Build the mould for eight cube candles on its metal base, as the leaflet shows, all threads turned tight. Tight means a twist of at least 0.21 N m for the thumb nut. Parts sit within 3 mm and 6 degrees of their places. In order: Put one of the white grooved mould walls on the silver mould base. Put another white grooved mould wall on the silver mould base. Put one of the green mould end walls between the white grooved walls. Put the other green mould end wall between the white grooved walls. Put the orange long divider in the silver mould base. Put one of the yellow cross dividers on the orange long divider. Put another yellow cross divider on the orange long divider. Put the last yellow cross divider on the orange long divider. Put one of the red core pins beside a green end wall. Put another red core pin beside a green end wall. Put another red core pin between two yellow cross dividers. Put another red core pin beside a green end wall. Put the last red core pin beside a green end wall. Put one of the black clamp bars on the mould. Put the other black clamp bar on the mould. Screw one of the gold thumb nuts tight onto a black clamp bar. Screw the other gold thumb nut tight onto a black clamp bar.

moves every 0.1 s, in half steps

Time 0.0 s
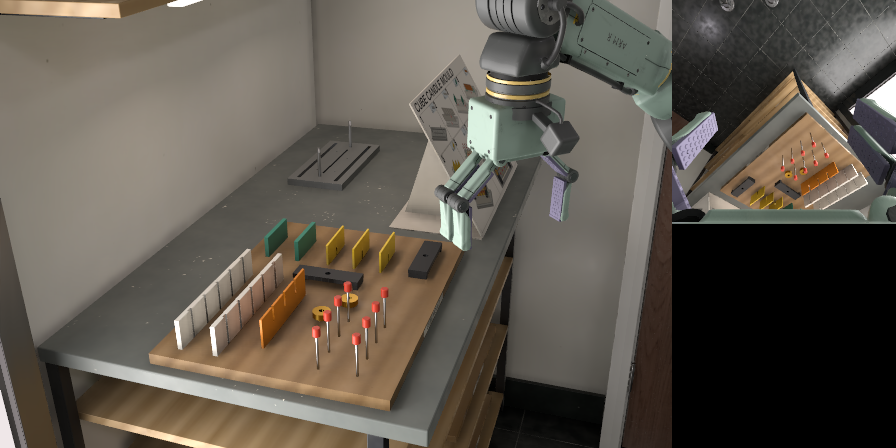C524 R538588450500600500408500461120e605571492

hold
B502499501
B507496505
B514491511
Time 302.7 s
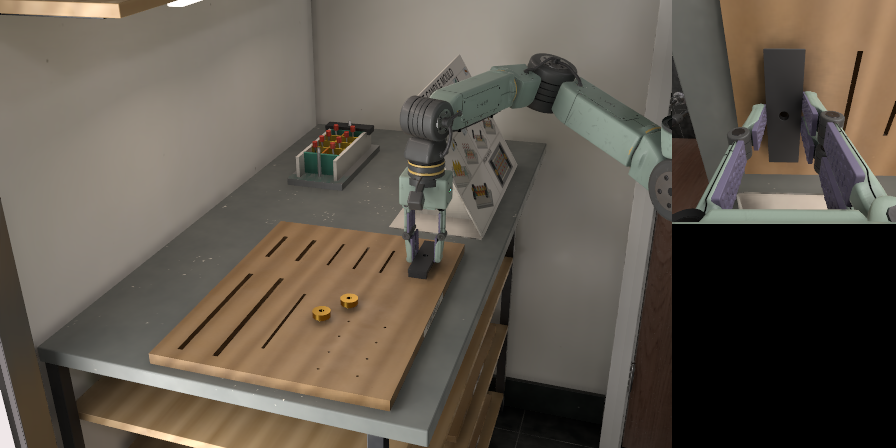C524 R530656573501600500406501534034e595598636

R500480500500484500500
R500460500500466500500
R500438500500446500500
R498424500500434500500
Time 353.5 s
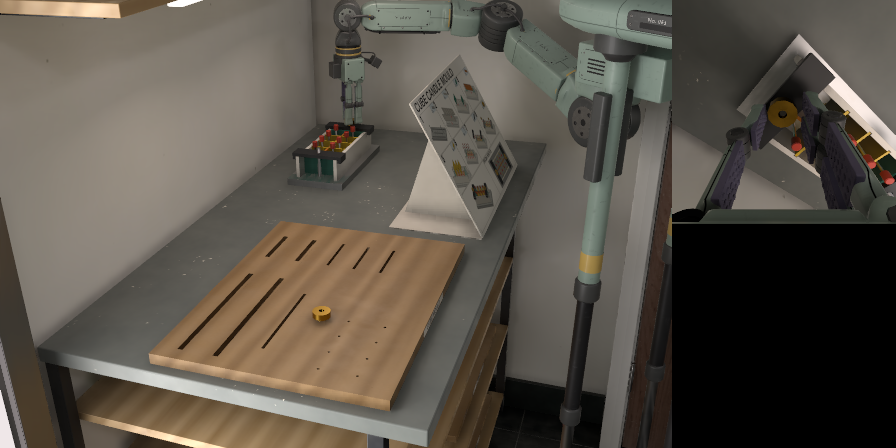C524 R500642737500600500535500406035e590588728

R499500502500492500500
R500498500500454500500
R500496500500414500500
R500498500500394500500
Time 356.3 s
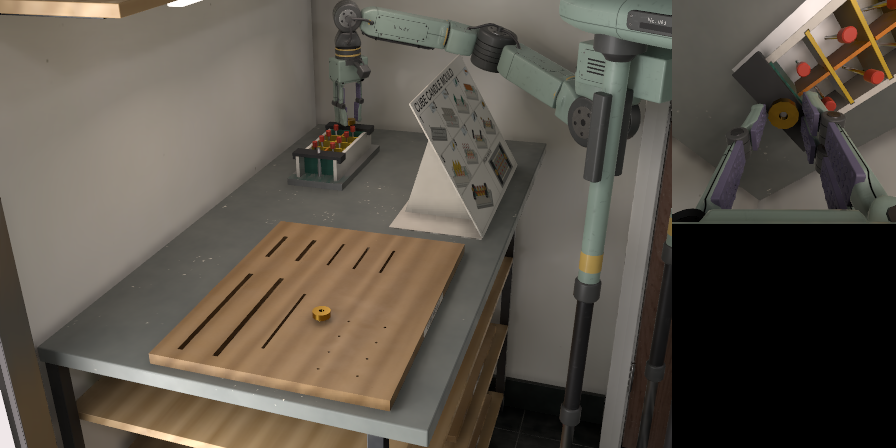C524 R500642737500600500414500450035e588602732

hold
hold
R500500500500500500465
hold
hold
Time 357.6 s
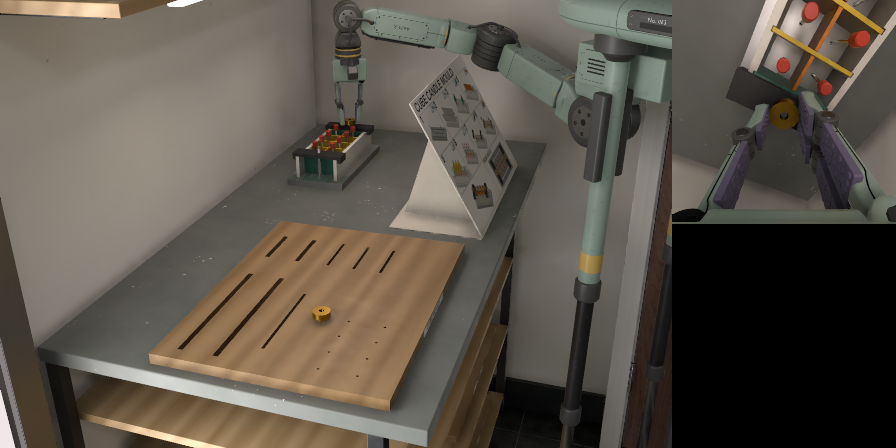C524 R500642737500600500400500499028e588601732

R500500500500604500500
R500500500500604500500
R500500500500604500500
R500500500500606500500e500498500
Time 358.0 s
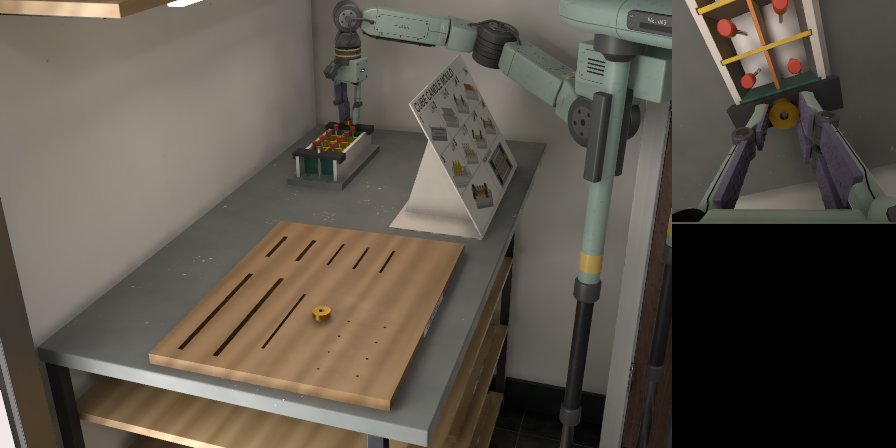C524 R500642737500600500422500562028e589600732

R500500500500604500500
R500500500500604500500
R500500500500606500500
R500500500500602500500
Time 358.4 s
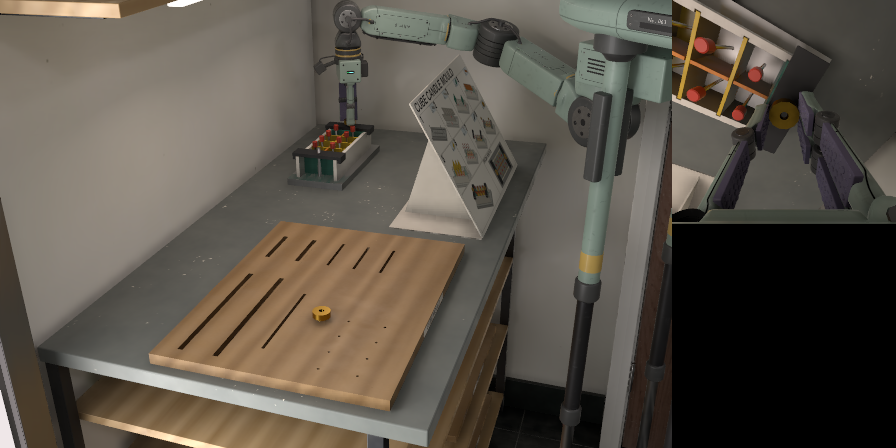C524 R500642737500600500499500600028e589598731

R500500500500604500500
R500500500500606500500
R500500500500604500500
R501500498500604500500
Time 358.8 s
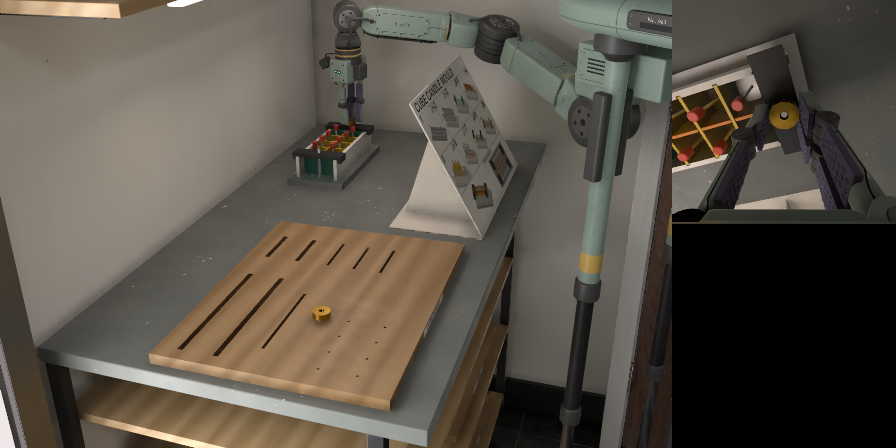C524 R500642737500600500570500572028e589596731

R501500498500606500500
R501500498498598499500
R501500498498562499500
R500500500500500500500
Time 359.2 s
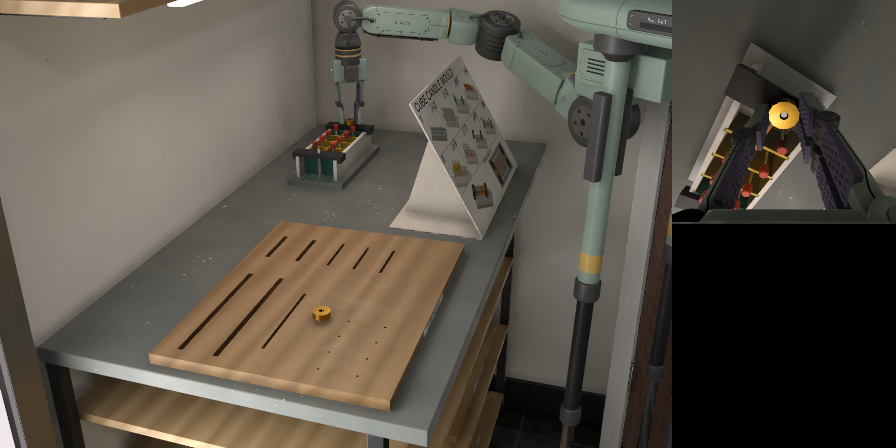C524 R500642737500600500599500515029e589594730

hold
hold
hold
hold
R500500500500504500500
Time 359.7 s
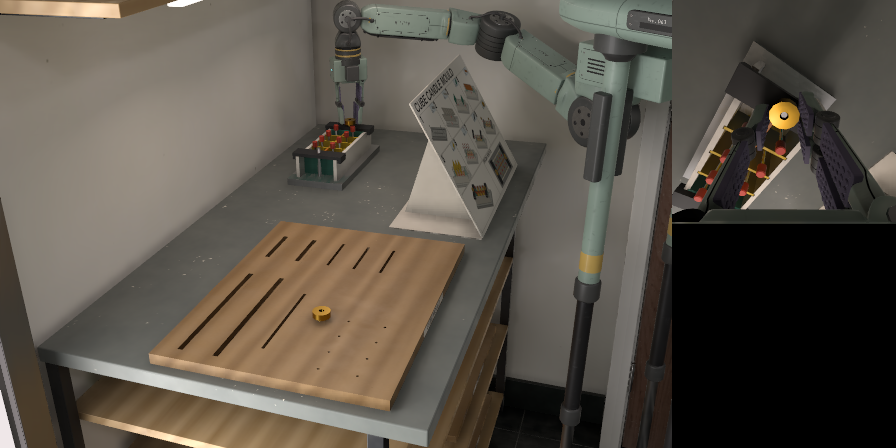C524 R500642737500600500598500522028e589594730

R500500500500532500500
R500500500500564500500
R500500500500578500500
R500500500500580500500
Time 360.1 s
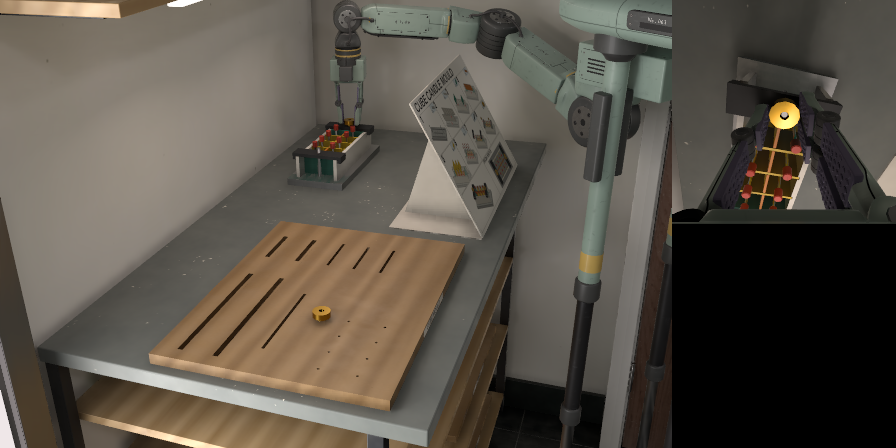C524 R500643737500600500597500477029e590593730

R502500501500580500500
R502500501500580500500
R500500500500582500500
R500500500500576500500
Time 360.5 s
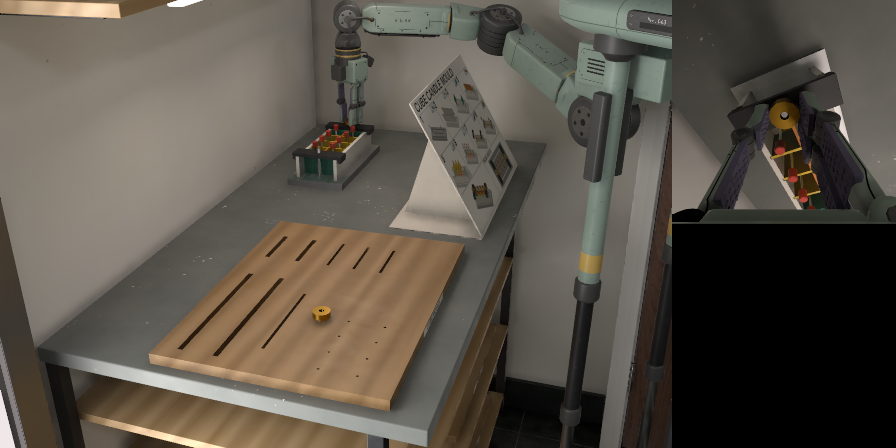C524 R500643737500600500568500426029e590591729

R501498498500548500500
hold
R500498500
hold
R500498500500502500500
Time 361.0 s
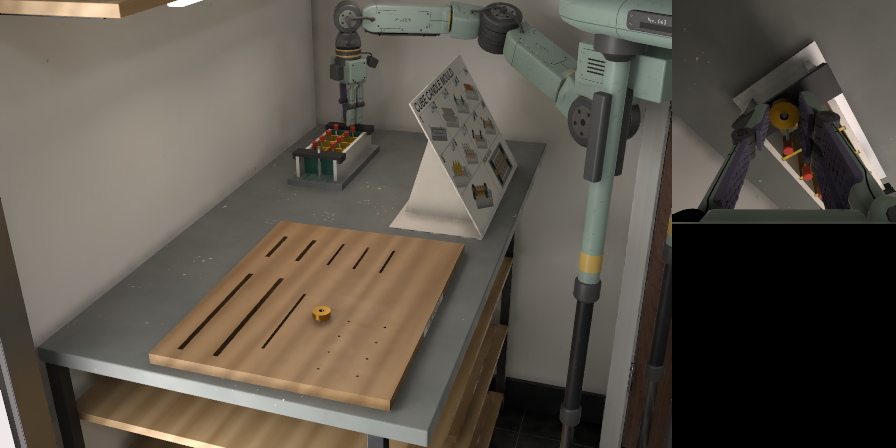C524 R500643737500600500557500418028e590590729

R500498500500512500500
R500498500500522500500
R500500500500526500500
R500500500500496500500
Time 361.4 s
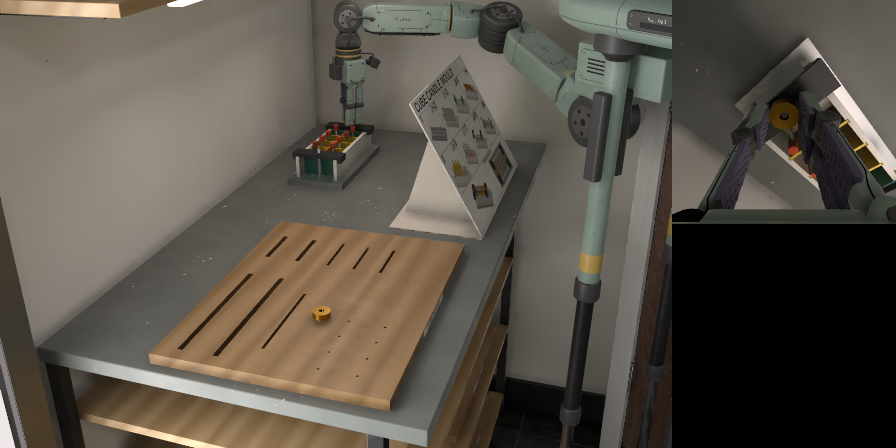C524 R500643737500600500546500411029e590589728

hold
hold
hold
hold
R500500500500512500500
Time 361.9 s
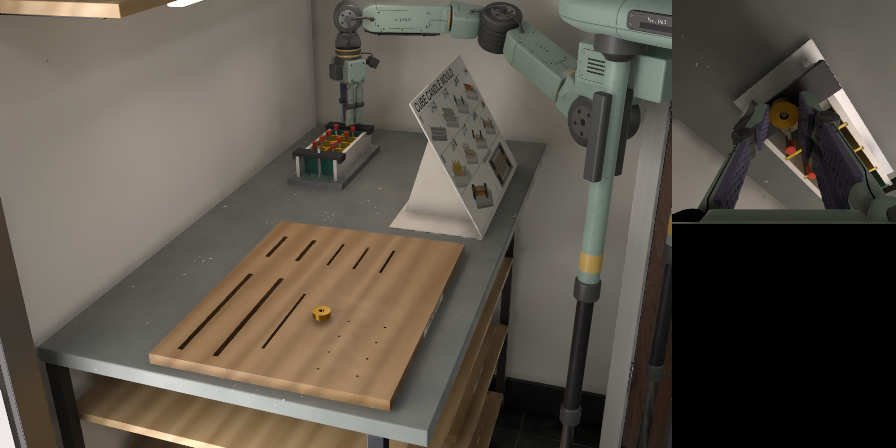C524 R500643737500600500551500414028e590589728

R500500500500522500500
R500500500500526500500
R500500500500528500500
R500500500500522500500
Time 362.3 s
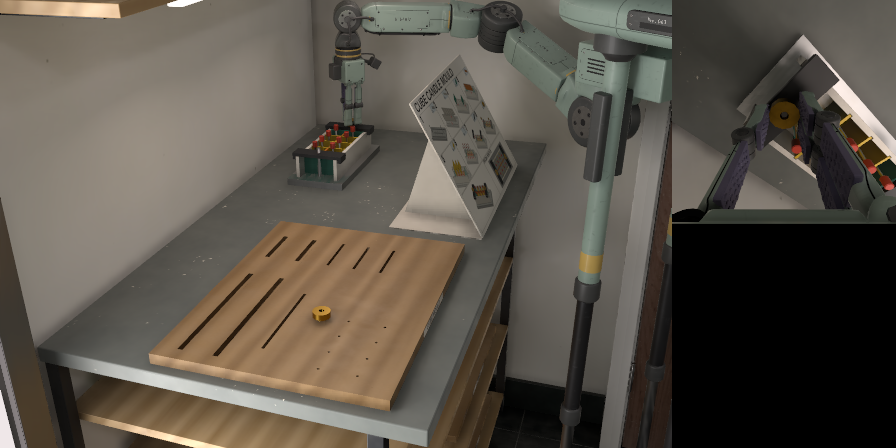C524 R500643737500600500538500408029e590589728

R501500498500514500500
R501500498500510500500
R501500498500510500500
R501500498500510500500
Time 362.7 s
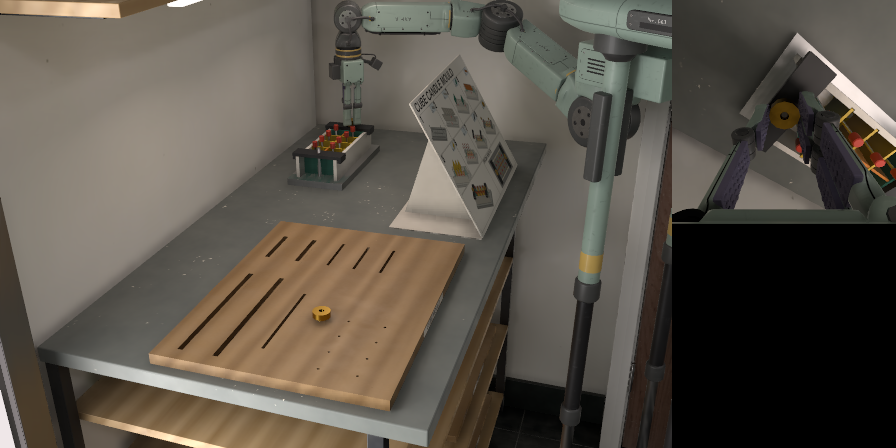C524 R500643737499600500528501404028e590588728

R501500498498508499500
hold
R501500498500502500500
R501500498500502500500
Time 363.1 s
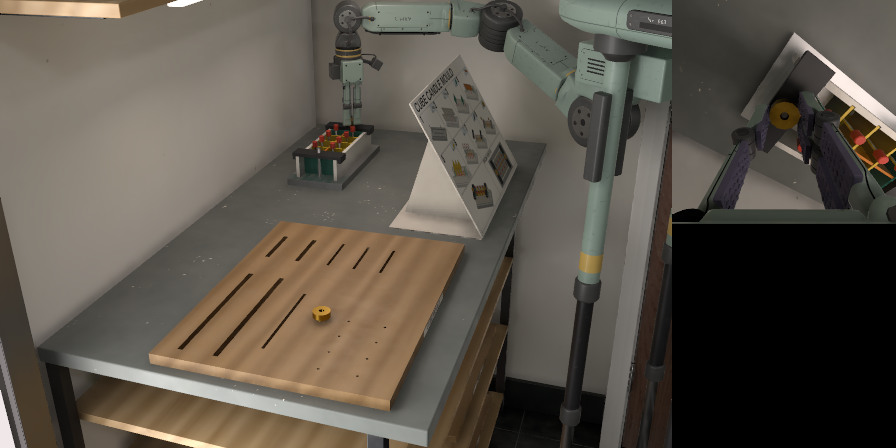C524 R500643737500600500524500403028e590588728

hold
R500500500500500500510
R500500500498500499507
R500498500498494499500
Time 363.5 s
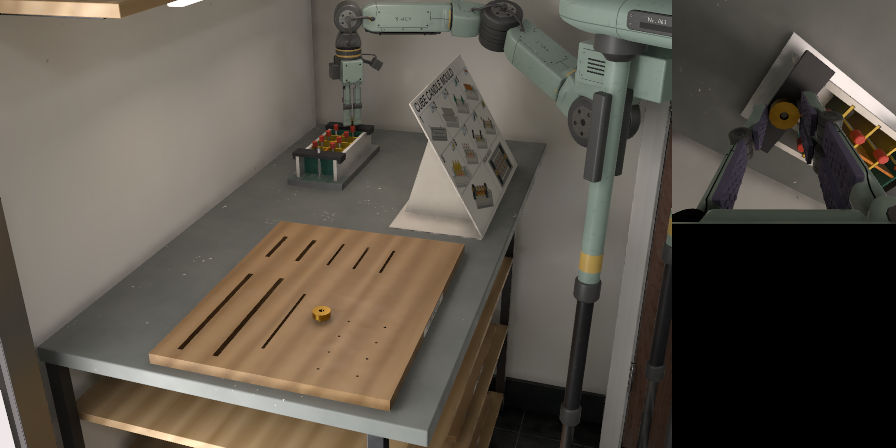C524 R500643737499600500524500403032e590588728

R500496500501456498500
R500494500500416500500
R500494500500396500500
R502500501500398500500
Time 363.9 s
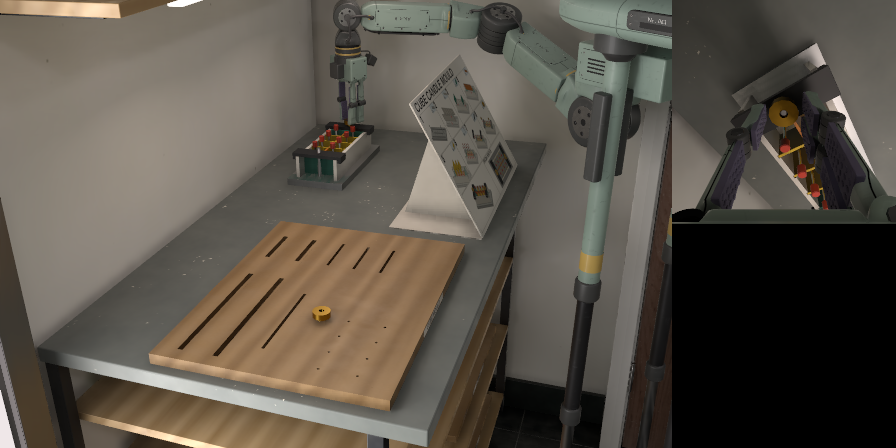C524 R500641737500600500569500428035e590590729

R498504499500406500500
R500506500500420500465
R500506500500452500500
R500504500500484500500
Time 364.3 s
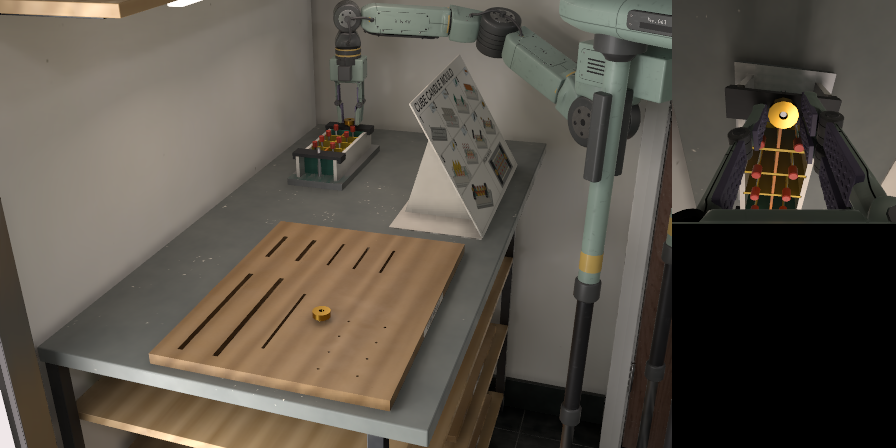C524 R500643737500600500597500476030e590592730

R500500500
hold
hold
hold
hold
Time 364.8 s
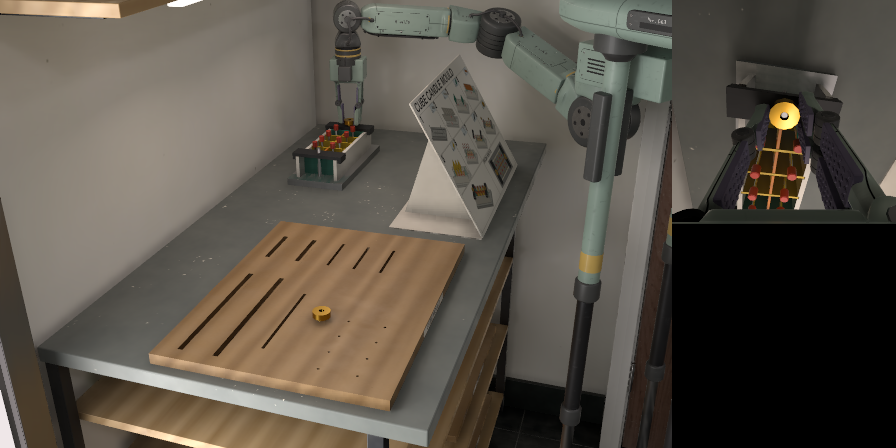C524 R500643737500600500597500477028e590592730

R501500498500518500500
R501500498500534500500
R501500498500540500500
R500500500500540500500
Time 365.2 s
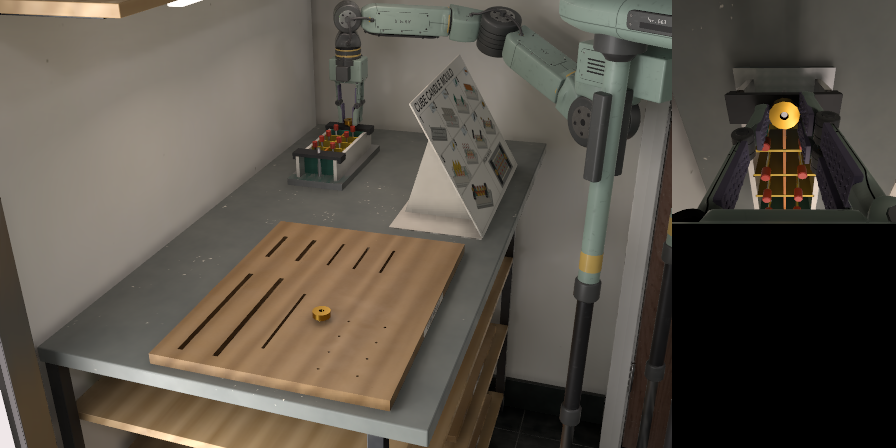C524 R500643737500600500591500459029e590592729

R500500500500532500500
R500500500500520500500
R500500500500516500500
R500500500500494500500
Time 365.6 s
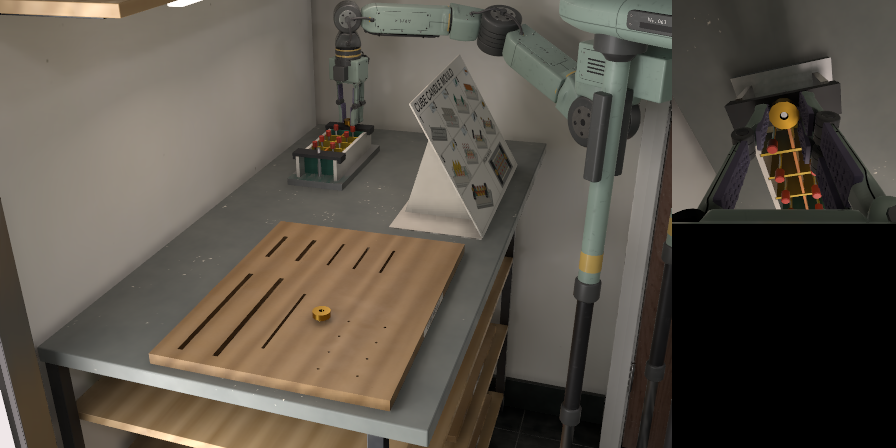C524 R500643737500600500584500445029e590591729

hold
hold
hold
hold
R500500500500528500500
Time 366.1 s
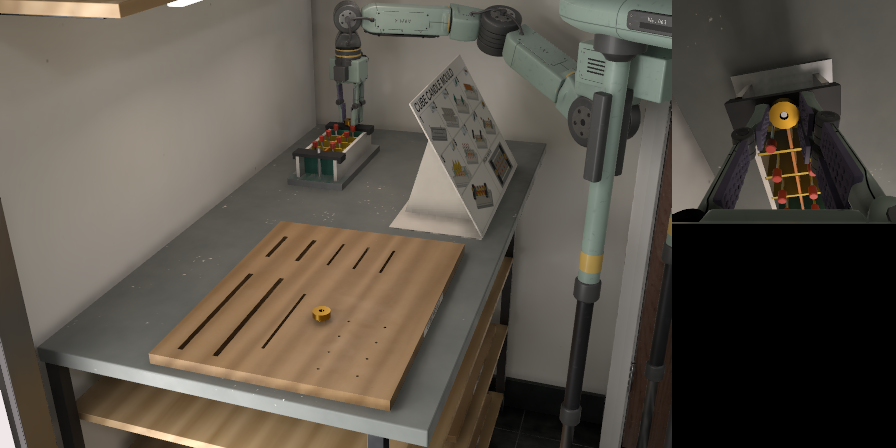C524 R500643737500600500586500448028e590591729

R500500500500556500500
R500500500500566500500
R500500500500564500500
R500500500500560500500
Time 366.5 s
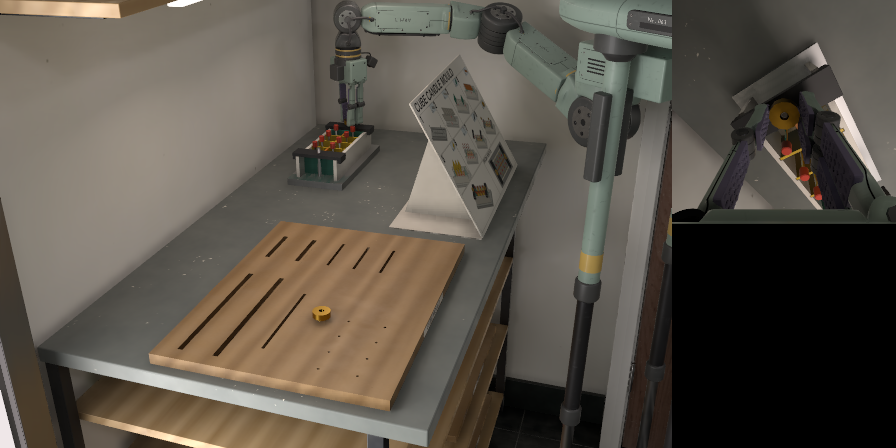C524 R500643737500600500555500417029e590589728

R500500500500554500500
R500500500500532500500
hold
R500500500500504500500
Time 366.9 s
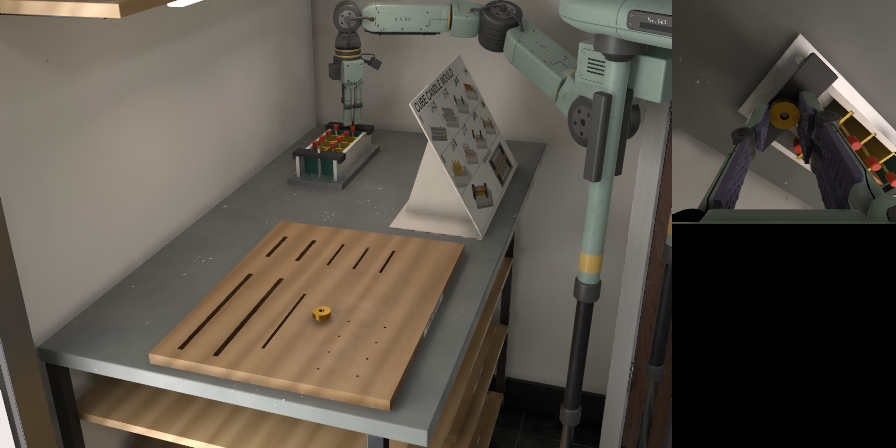C524 R500643737500600500533500406028e590588728

hold
hold
R500500500500500500510
R500500500500500500508
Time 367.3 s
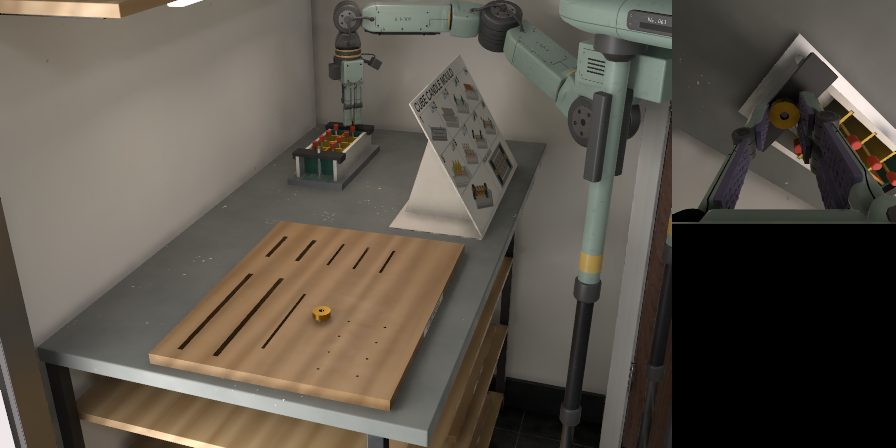C524 R500643737500600500532500405028e590588728

hold
hold
hold
hold
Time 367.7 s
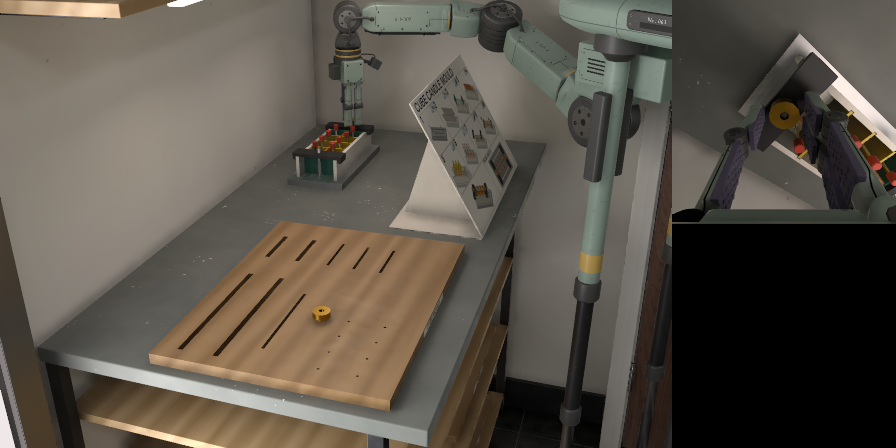C524 R500643737500600500532500405038e590588728

hold
hold
hold
R500484500
R500470500
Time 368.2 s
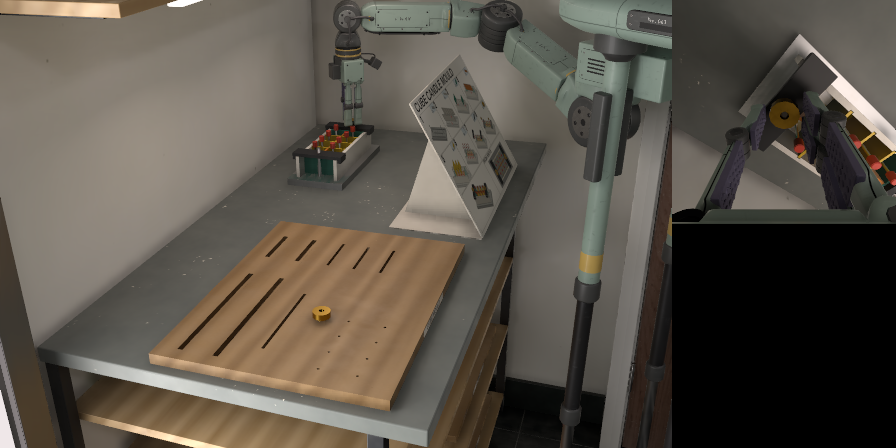C524 R500641737500600500532500405036e590588728

R500470500
R500478500
R500488500
hold
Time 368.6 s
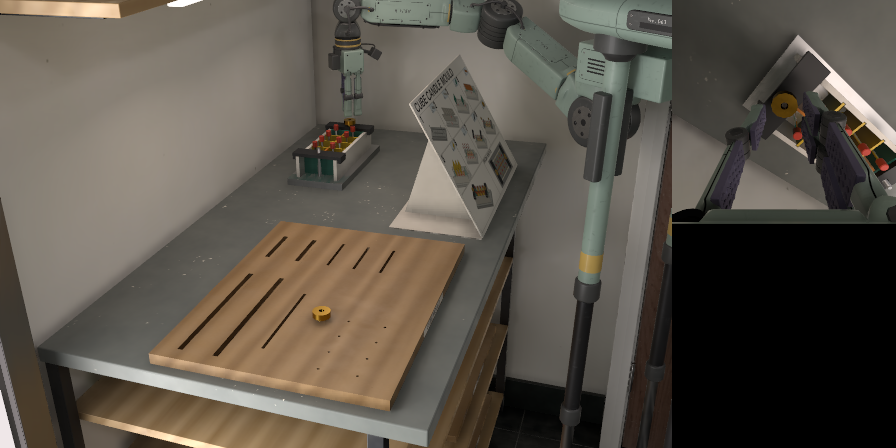C524 R500636737500600500532500405036e589586726

hold
hold
Re499486492
Re498472483
Re499466479
